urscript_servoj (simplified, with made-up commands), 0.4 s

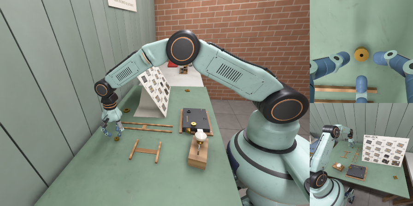R joints 0 47 67 2 56 23, 624 6 55, 4 2 -100, 91 -41 2, 38, tips 0 -27 147, 23 14 147, -23 14 147. Torso joints 274. Base. Camera 290 495 524, 20 -85 -49, -98 -20 -6
servoj([-0.0009, 0.8125, 1.1731, 0.0265, 0.9818, 0.4069])
rq_move(187)
set_thumb([0.000, -0.027, 0.147])
set_index([0.023, 0.014, 0.147])
set_middle([-0.023, 0.014, 0.147])
set_torso([0.274])
set_base([0.000, 0.000, 0.0000])

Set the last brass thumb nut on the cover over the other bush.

servoj([-0.0105, 0.8558, 1.1222, -0.0003, 1.0257, 0.2836])
set_base([0.000, 0.000, 0.0001])
